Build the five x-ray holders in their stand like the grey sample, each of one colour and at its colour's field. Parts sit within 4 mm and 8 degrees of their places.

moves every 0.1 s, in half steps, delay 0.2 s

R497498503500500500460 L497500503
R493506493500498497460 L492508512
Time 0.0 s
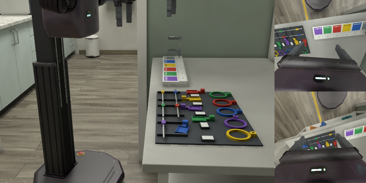C518 R486533568500600500527500596110e415455540 L538532635500600500527500596110e495456698

R484518479501492493460 L484524523
R476534464501486490500 L473542538499500499500
R468548449501482484460e441546464 L464558551
R465560443501480482460e424550471 L460568561500500497500
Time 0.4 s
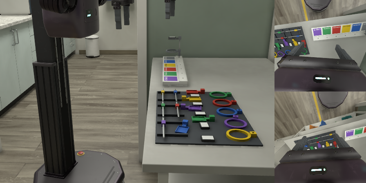C518 R484536565503600501523498597089e412457538 L536536638500600500527500596110e496456701

R467566442501480482463e428566469 L457570564500500497500
R471568446501482484500e441582464 L460568561499500499500
R478566453501482487500e452584469 L465562555499500499500
R481562458500484489500e454546493 L468558552
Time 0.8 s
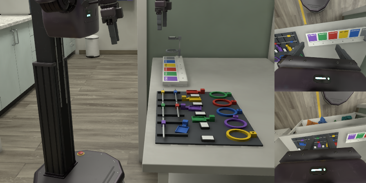C518 R477550552516599504508495600034e396471530 L527551651502600500527500596110e498462717

R477560463500486489500e450494522 L468556549
R470556464498486487500e450470536 L467554551500500497500e506542546
R462556465499484486500e453476536 L464556554e506548549
R452560464502480483500e455478537 L463564558
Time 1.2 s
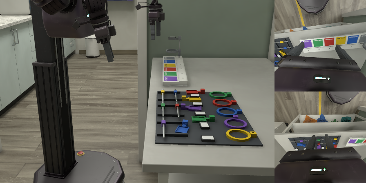C518 R473564543524597508495494600032e385480528 L520564661503600499527500596110e498468729

R442566460503478481500 L460570561500500497500e497560554
R435566462502478480500 L459574563e491570563
R431562466502476480500 L457576561500500497500e486576563
R429558467501476482500 L459578560498500496500e477584560
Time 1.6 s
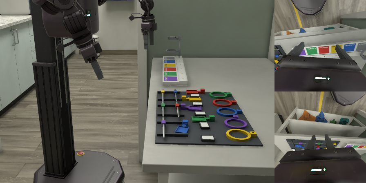C518 R462578534535593514479494597032e374475537 L512579674505600499527500596110e498480741

R428556472501476482500e501496501 L461580554498500496500e470586556
R427554473502478480500e510500493 L461584548498500496500e464584551
R434546474502480483500 L462588544498500493500e457578547
R448534482501484487500 L465590538498500493500e452568540
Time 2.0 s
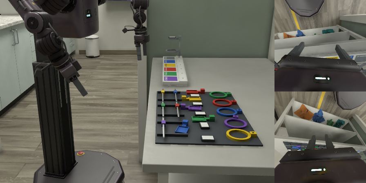C518 R447591527545586522461497592032e371473540 L503596686507600498527500596110e493498755

R466522490500490492500 L466592534498500493500e453556533
R484510496 L466594531497500492500e456540524
L466596525497500492500e468532517
L468598520497500489500e480532506
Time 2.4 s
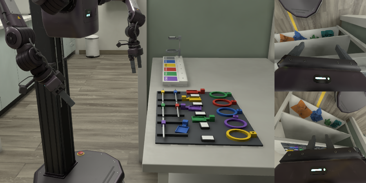C518 R437598523550582528451500587032e373476538 L496617694512599496527500596110e483513763

L471598514497500489500e493538499
L472600510497500489500e501548493
R499498501 L473598508494500489500e506554484
L473596508494500489500e506562479
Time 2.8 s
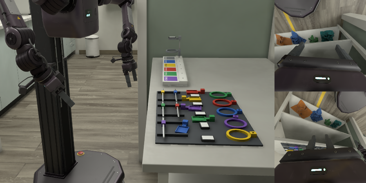C518 R437598523550582528451500587032e373476537 L489639698520598495527499596110e479521765

L475584504495500490500e507564474
L480564501497500492500
L489542500497500494500
hold
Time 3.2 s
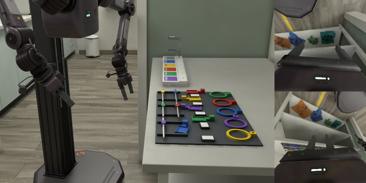C518 R437598523550582528451500587032e373476538 L484658700527596493527499596110e480534760

L499504499
L499500499
hold
hold
hold
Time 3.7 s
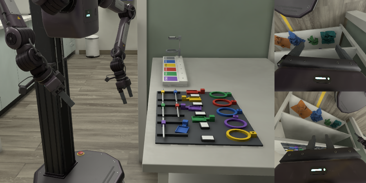C518 R437598523550582528451500587032e373476538 L483662700529596492527500596110e481539758

hold
R497498503
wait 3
B500499504
B500498512
B500497522
B501495531
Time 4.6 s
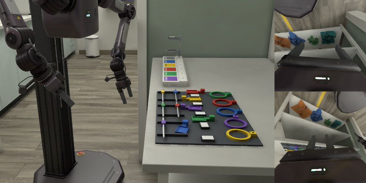C518 R437598523550582528451500587032e373476537 L483662700528596492526500596110e481539758

B501493540
B501492548
B502491556
R499498501 B502489562
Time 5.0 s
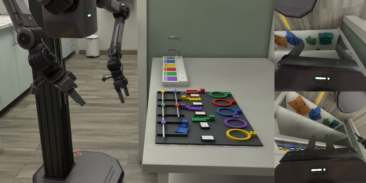C518 R449598524547582532443500582032e383476532 L478662704529596495518500598110e470539762

B502488568
B502488573
B502488576
B502488578
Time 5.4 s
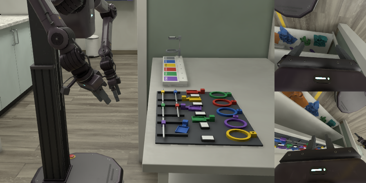C518 R471598529541582541429500570032e405476525 L466662711529596500499500600110e448539766

B503487579
B503487579
B502487578
B502488575
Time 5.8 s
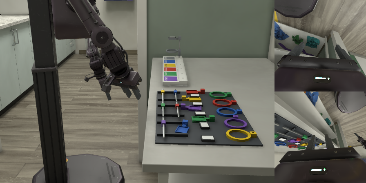C518 R498598541530582549414500551032e435476521 L450662717529596507475500597110e419539766

B502488571
B502489566
B502490560
B501491554
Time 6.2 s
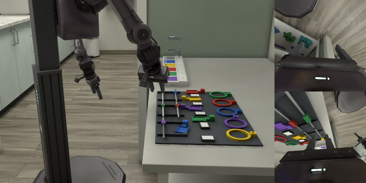C518 R521598559518582555405500530032e464476525 L433662718526596514453500588110e392539759

B501492546
B501494537
B501496528
B500497519
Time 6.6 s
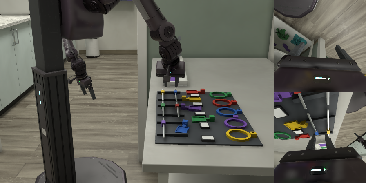C518 R534598574508582557401500514032e484476531 L421662717523596518439500579110e373539750

B500498509
hold
hold
hold
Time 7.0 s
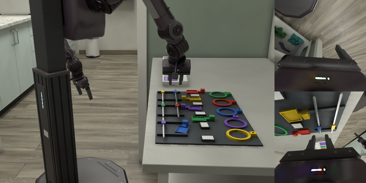C518 R539598581505582557400500508032e491476535 L417662716522596519434500575110e367539746

hold
R499516504
R500534508500498500500
R503542508
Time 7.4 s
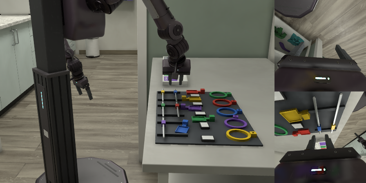C518 R539598581505582557400500508032e491476535 L417662716522596519434500576110e367539747

R503542506
R499536501
R497526500
R497514500
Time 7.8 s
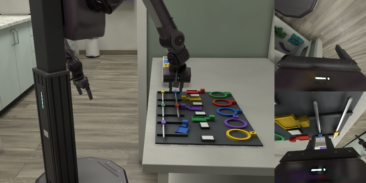C518 R539608582504582557400500507032e497482534 L417662716522596519434500576110e367539747

hold
hold
R499498499500500500468
hold
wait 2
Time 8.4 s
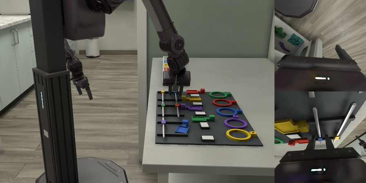C518 R539611582504582557400500507032e499485534 L417662716522596519434500576110e367539747

hold
hold
hold
hold
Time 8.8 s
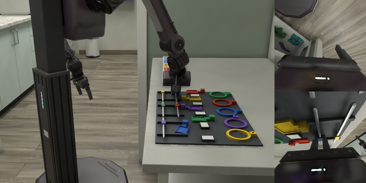C518 R539611582504582557400500507013e499485534 L417662716522596519434500576110e367539747

R499478501
R499458507499498499500
R504458525494494495500
R512468549490490491500
R521476571485484486500
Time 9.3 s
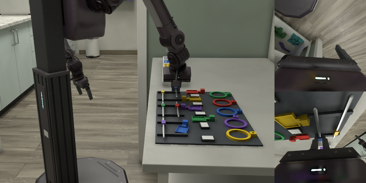C518 R540605583504583556400501506013e497482534 L417662716522596519434500576110e367539747

R526480587480482484500
R526480595478480482500
R526480595479480481500
R528480594478480480500
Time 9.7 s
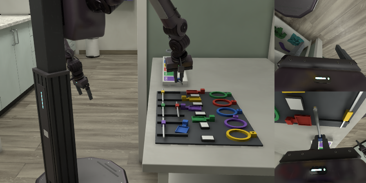C518 R545600600507589546401511493013e499481535 L417662716522596519434500576110e367539747

R528480594478480480500
R526482590478480480500
R525484585478478480500
R525484583476478478500
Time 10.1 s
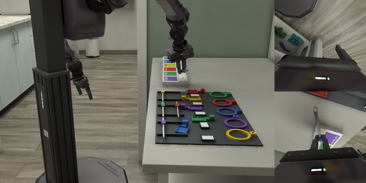C518 R551596621514593532406523475013e511494538 L417662716522596519434500576110e367539747

R523486578477480481500e569634588
R517488564480484484500e556592590
R512490552484486485500e543548578
R510492545487488488500e538510568
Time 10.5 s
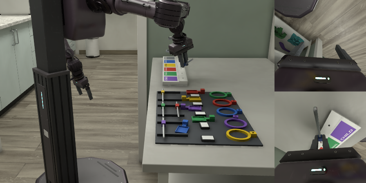C518 R557593639524595520415530456013e526521551 L417662716522596519434500576110e367539747

R510492545487488488500e541480571
R513492548485486486500e543458575
R515490552484484485500e539454582
R517488559482484484500e534452596
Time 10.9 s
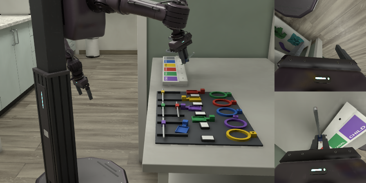C518 R559592650532594512424533444013e535525567 L417662716522596519434500575110e367539747

R517488564478482482500e529450611
R520488567477478481500e519446615
R520488570478478480500e506454614
R517488570479480478500e495458618
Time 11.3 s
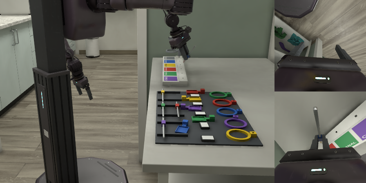C518 R564590663542591503436532430013e543515587 L417662716522596519434500575110e367539747

R514490570478478480500e483458612
R511492570478478480500e472462613
R509492570478478480500e462470615
R506494571478480480500e455486608
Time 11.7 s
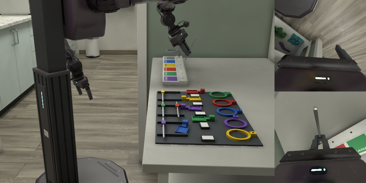C518 R568588679556583496454527415013e542504612 L417662716522596519434500576110e367539747

R501498572478480480500e449504603
R497504574478478480500
R492506574478478480500
R479512573479478481500
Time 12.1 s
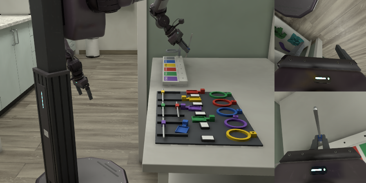C518 R569587696569572492472517406013e532501636 L417662716522596519434500576110e367539747

R469518572481480482500
R467520559484484485500
R471518541488488489500
R480510519494492495500
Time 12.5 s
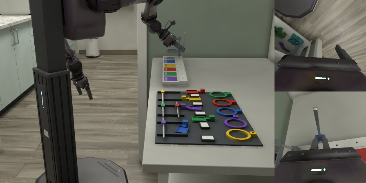C518 R565591713579561493488504401013e518508654 L417662716522596519434500576110e367539747

hold
hold
R501500496
hold
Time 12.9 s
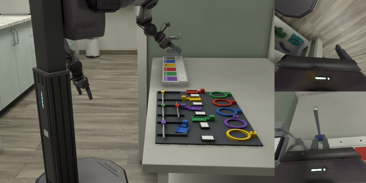C518 R561593717582557494493500400013e510513660 L417662716522596519434500576110e367539747

hold
hold
hold
R501498493
hold
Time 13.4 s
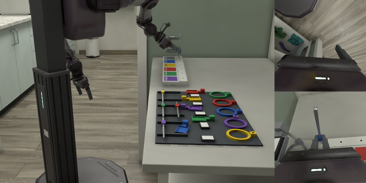C518 R561593717582557494493500400013e510513660 L417662716522596519434500576110e367539747

R500498494
hold
hold
R501506496
R503512494500502497500
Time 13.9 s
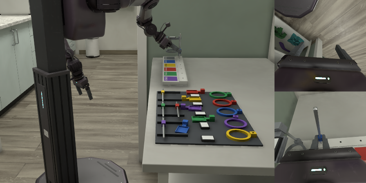C518 R561593717582558494493500400013e511513659 L417662716522596519434500576110e367539747

R501514496
R500512497500500500500
R499516499
R498520496
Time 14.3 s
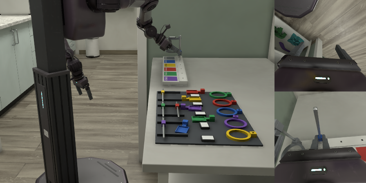C518 R562596716582557493492500400013e510515660 L417662716522596519434500576110e367539747

R500522497
R500522497e496526499
R498512496
hold
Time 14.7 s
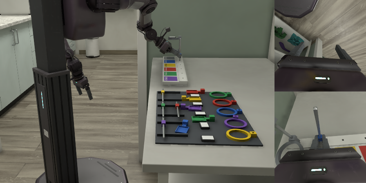C518 R562601716582557493492500400013e508519661 L417662716522596519434500576110e367539747

hold
R500500497500500500523
hold
hold
hold
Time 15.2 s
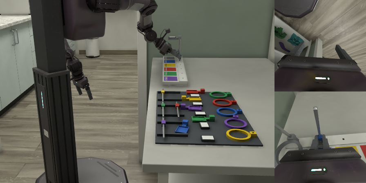C518 R562602716582557493492500400013e508521660 L417662716522596519434500576110e367539747

hold
hold
hold
hold
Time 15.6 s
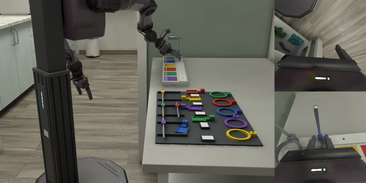C518 R562602717582557493492500400036e508521660 L417662716522596519434500576110e367539747

R490490496
R472478498
R460470493501500501500
R460468479e502452504
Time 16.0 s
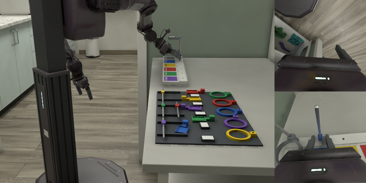C518 R561601716582557493492500400036e508520660 L417662716522596519434500576110e367539747

R477474451500500503500e513434495 Le499500499
R497484421500500506500e541440473
R510490401500500508500e552438458
R514494390500500508500e550436448
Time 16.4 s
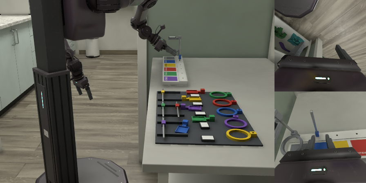C518 R553595712581558494493500400036e510510660 L417662716523596519434500576110e367539746

R515494389500502508500e553452440
R520494390500502508500e555460428
R527492394500500508500
R534492395500500508500
